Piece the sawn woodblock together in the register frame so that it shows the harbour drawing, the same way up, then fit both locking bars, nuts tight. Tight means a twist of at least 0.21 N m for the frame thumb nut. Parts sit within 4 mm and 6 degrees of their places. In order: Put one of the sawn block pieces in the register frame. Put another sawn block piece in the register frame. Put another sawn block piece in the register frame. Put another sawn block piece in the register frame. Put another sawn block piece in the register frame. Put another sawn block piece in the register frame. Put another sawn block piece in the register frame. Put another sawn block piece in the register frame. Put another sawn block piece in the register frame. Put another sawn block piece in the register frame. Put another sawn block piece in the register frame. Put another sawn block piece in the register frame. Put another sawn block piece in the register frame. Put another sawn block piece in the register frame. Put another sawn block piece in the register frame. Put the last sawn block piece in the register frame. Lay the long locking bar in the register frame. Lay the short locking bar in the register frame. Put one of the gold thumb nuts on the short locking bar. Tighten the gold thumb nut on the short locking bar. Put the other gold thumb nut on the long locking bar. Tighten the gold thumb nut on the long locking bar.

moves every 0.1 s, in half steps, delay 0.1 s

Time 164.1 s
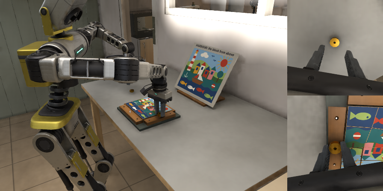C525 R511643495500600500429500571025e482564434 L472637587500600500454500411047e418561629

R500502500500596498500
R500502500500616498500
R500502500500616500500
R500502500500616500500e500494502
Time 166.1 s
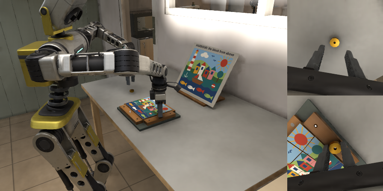C525 R512643495500600500491500400025e482559436 L472637587500600500454500411047e418561629

R500502500500616500500
R500502500500616500500
R500502500500616500500
R500502500500616500500
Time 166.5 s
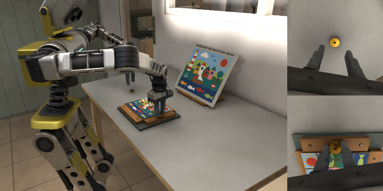C525 R512643495500600500418500442025e482556437 L472637587500600500454500411047e418561629

R500502500500610500500
R500502500500570500500
R500502500500526500500
hold
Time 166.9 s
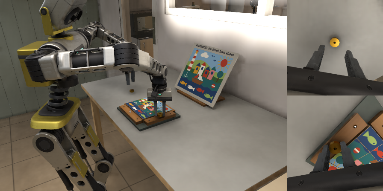C525 R512643495500600500401500511025e482554438 L472637587500600500454500411047e418561629

hold
R500502500500498500510
hold
hold
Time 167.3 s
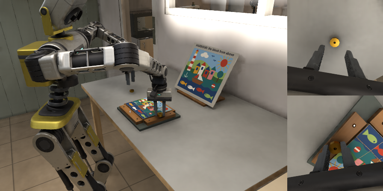C525 R512643495500600500401500513035e482554438 L472637587500600500454500411047e418561629

hold
R500500502500492500500
R500500500500454500500
R500500500500410500500
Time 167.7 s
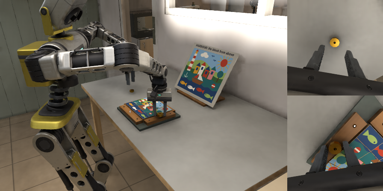C525 R512643495500600500401500510035e482555438 L472637587500600500454500411047e418561629

R500500500500390500500
R500500500500386500500
R500500500500386500500
R500500500500386500500e500504498
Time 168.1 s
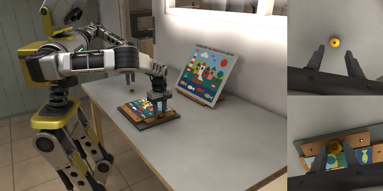C525 R512643495500600500420500441035e482557437 L472637587500600500454500411047e418561629

R500498500500386500500
R500498500500386500500
R500500500500386500500
R500500500500386500500
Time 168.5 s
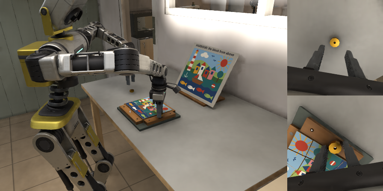C525 R511643495500600500491500400035e482558436 L472637587500600500454500411047e418561629

R500500500500386500500
R500500500500386500500
R500500500500386500500
R500500500500386500500
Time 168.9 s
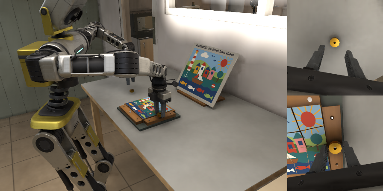C525 R511643495500600500569500427035e482560435 L472637587500600500454500411047e418561629

R500500500500386500500e500502500
R500500500500386502500
R500500500500386502500
R500500500500386500500
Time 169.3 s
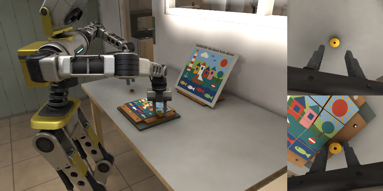C525 R511643495500600500600500503035e482561435 L472637587500600500454500411047e418561629

R500500500500386500500
R500500500500386500500
R502500500500386500500
R500500500500386500500e500496500
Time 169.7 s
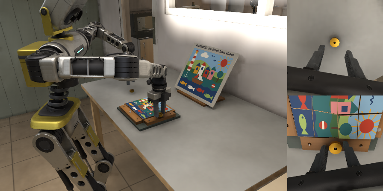C525 R511643495500600500564500577035e482563434 L472637587500600500454500411047e418561629

R500500500500386500500
R500500502500386500500
R500500500500386502500
R500500500500394502500
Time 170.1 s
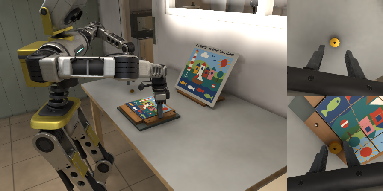C525 R512643495500600500485500599035e482563434 L472637587500600500454500411047e418561629

R500500500500434500500
R500500500500476500480
R500500500500496500500
hold
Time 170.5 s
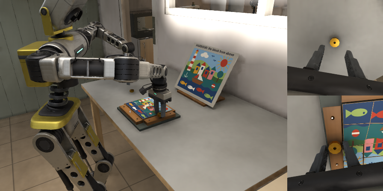C525 R512643495500600500438500579035e482564434 L472637587500600500454500411047e418561629

hold
R500500500500508500500
R500500500500548500500
R500500500500590500500
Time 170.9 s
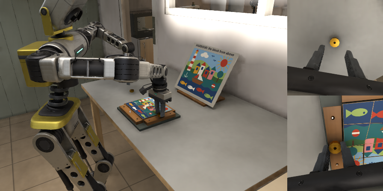C525 R512643495500600500440500580025e482564434 L472637587500600500454500411047e418561629

R500500500500610500500
R500500500500614500500e500488502
R500500500500614500500
R500500500498614500500
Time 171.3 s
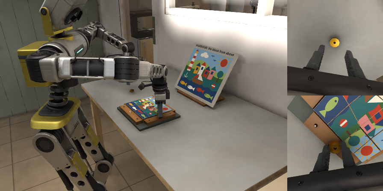C525 R512643495500600500510500600025e482563434 L472637587500600500454500411047e418561629

R500500500500614500500
R500500500500614500500
R500500500498614500500
R500500500500616500500
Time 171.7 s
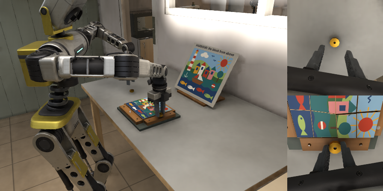C525 R512643495500600500581500559025e482562434 L472637587500600500454500411047e418560629

R500500500500616500500
R500500500500614500500
R500500500500614500500e501488506 Le500502500
R500500500500614500500
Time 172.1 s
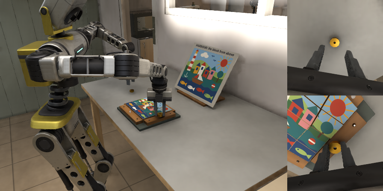C525 R512643495500600500598500478025e482562434 L472637587500600500454500411047e418560629

R500500500500614500500
R500500500500616500500
R500500500500616500500
R500500500500614500500
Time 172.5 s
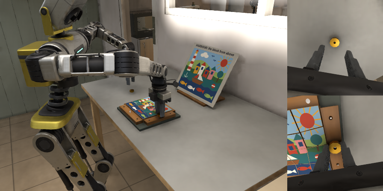C525 R511643495500600500548500412025e482560435 L472637587500600500454500411047e418561629

R500500500500614500500
R500500500500614500500e501490508
R500500500500614500500
R500500500500614500500
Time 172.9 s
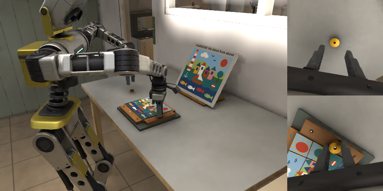C525 R511643495500600500466500406025e482558436 L472637587500600500454500411047e418561629

R500500500500616500500
R500500500500616500500
R500500500500614500500
R500500500500606500500e499482510
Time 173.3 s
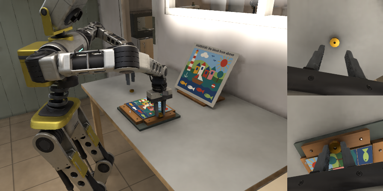C525 R512643495500600500407500464025e482556437 L472637587500600500454500411047e417561629

R500500500500568500500
hold
R500500500500504500500
hold
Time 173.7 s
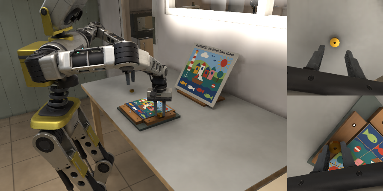C525 R512643495500600500401500514025e482554439 L472637587500600500454500411047e417561629

R500500500500500500510
hold
hold
hold
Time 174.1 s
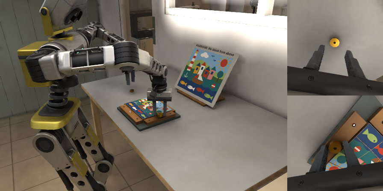C525 R512643495500600500401500514035e482554439 L472637587500600500454500411047e418561629

R500500500500492500500
R500500500500454500500
R500500500500410500500
R500500500500390500500
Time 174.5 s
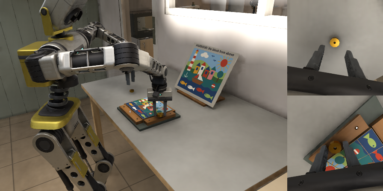C525 R512643495500600500400500491035e482554438 L472637587500600500454500411047e418561629

R500500500500386500500
R500500500500386500500
R500500498500386500500
R500500500500386500500
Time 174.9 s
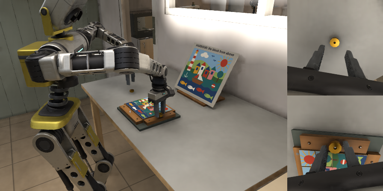C525 R512643495500600500441500420035e482557437 L472637587500600500454500411047e418561629

R500500500500386500500
R500500500500386500500
R500500500500386500500
R500500500500386500500
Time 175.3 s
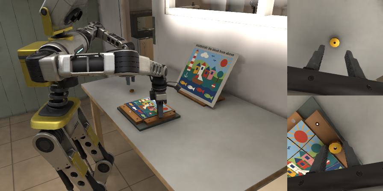C525 R511643495500600500521500402035e482559436 L472637587500600500454500411047e417561629

R500500500500386500500e500504498
R500500500500386500500
R500500500500386500500
R500500500500386500500
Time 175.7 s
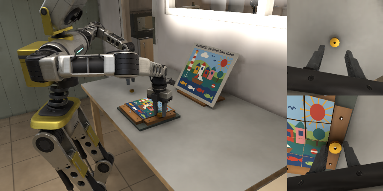C525 R511643495500600500587500451035e482561435 L472637587500600500454500411047e418561629

R500500500500386500500
R500500500500386502500
R500500500500386500500e500500498
R500500500500386500500
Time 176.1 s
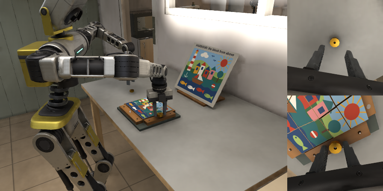C525 R512643495500600500595500533035e482562434 L472637587500600500454500411047e418561629

R500500500500386500500
R500500500500386500500
R500500500500386500500
R500500500500386500500
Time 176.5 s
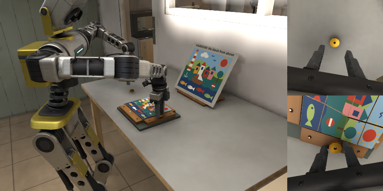C525 R512643495500600500538500592035e482563434 L472637587500600500454500411047e418561629

R500500500500386500500
R500500500500386500500
R500500500500394500500
R500500500498434500500
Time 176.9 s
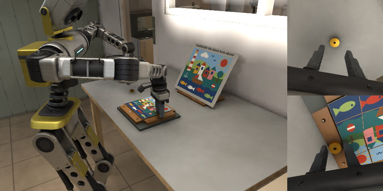C525 R511643495500600500457500590035e482564433 L472637587500600500454500411047e418561629

R500500500498476500480
R500500500500496500500
hold
hold
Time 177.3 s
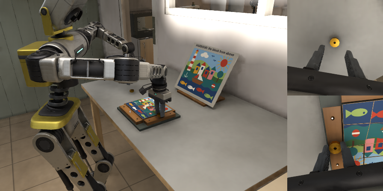C525 R511643495500600500440500580025e482564434 L472637587500600500454500411047e418561629

R500500500500508500500e500490502
R500500500500548500500
R500500500500590500500
R500500500500610500500
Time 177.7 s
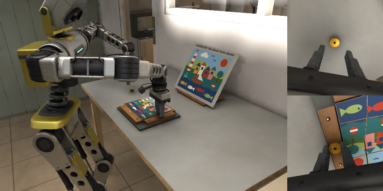C525 R511643495500600500460500592025e482563434 L472637587500600500454500411047e418561629

R500500500500614500500
R500500500500614500500
R500500500500614500500
R500500500500614500500
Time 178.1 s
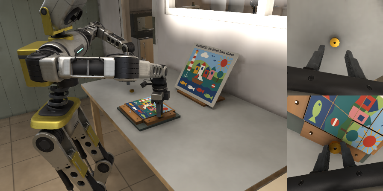C525 R511643495500600500542500591025e482563434 L472637587500600500454500411047e418561629

R500500500500614500500e500490500
R500500500500614500500
R500500500500614500500
R500500500500614498500
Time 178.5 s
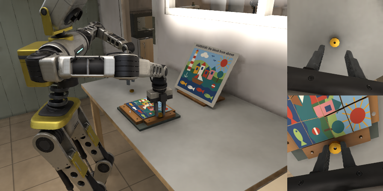C525 R512643495500600500596500529025e482562435 L472637587500600500454500411047e418561629

R500500500500614500500
R500500500500614500500
R500500500500614500500
R500500500500616500500e501488506
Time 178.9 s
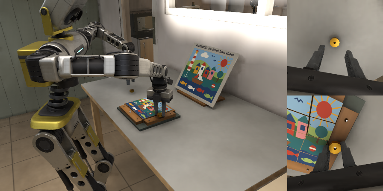C525 R512643495500600500585500448025e482561435 L472637587500600500454500411047e418561629

R500500500500616500500
R500500500500614500500
R500500500498614500500
R498500500498614500500
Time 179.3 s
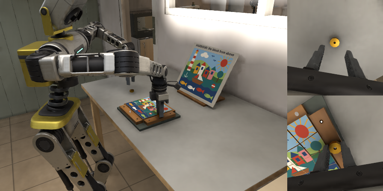C525 R512643495500600500517500401025e482559435 L472637587500600500454500411047e418561629

R498500500500614500500
R498500500500614500500
R498500500500614500500e501486510
R500500500500614500500
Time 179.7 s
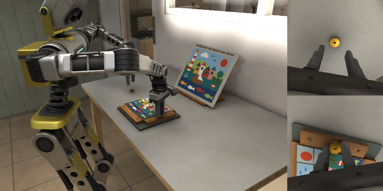C525 R512643495500600500437500422025e482558436 L472637587500600500454500411047e418561629

R500500500500614500500
R500500500500614500500
R500500500500608500500
R500500500500568500500
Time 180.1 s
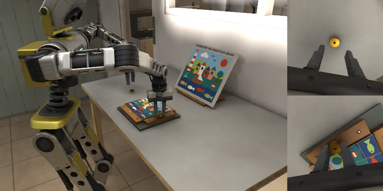C525 R512643495500600500400500495025e482555438 L472637587500600500454500411047e418561629

R500500500500526500500
hold
hold
R500500500500498500510
hold
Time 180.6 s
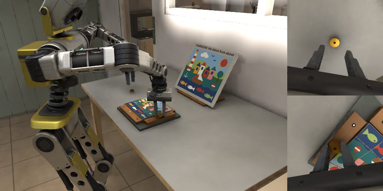C525 R512643495500600500401500515025e482555438 L472637587500600500454500411047e418561629

hold
hold
hold
hold
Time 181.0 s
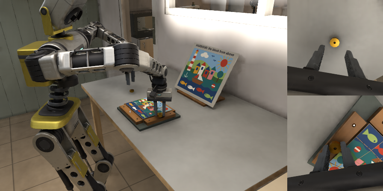C525 R512643495500600500401500515033e482555438 L472637587500600500454500411047e418561629

R500500500500492500500
R500500500500454500500
R500500500500412500500
R500500500500390500500
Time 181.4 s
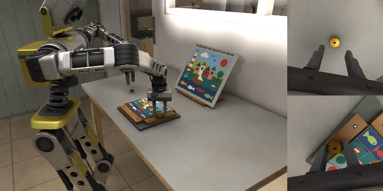C525 R511643495500600500400500501035e482555438 L472637587500600500454500411047e418561629

R500500500500386500500
R500500500500386500500
R500500502500386500500
R500500500500386500500
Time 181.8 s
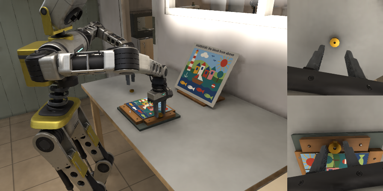C525 R511643495500600500432500427035e482558436 L472637587500600500454500411047e418561629

R500500500500386500500
R500500500500386500500e500502500
R500500500500386500500
R500500500500386500500
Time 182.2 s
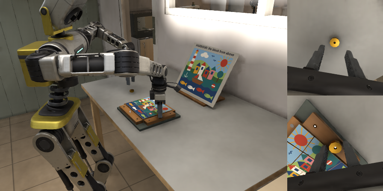C525 R512643495500600500509500400035e482559436 L472637587500600500454500411047e418561629

R500500500500386500500
R500500500500386500500
R500500500500386500500
R500500500500386500500
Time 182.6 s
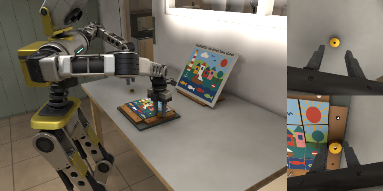C525 R512643495500600500581500441035e482561435 L472637587500600500454500411047e417561629

R500500500500386500500
R500500500500386500500
R500500500500386500500e500502498
R500500500500386500500
